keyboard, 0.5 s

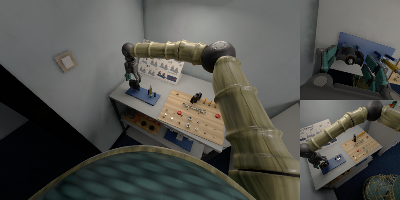R -126 554 667, 1 100 0, 87 -1 -50, 81. Camera 684, 0 76 64, 100 0 0

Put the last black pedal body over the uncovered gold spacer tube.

> d21 r64 s5 e1 z5
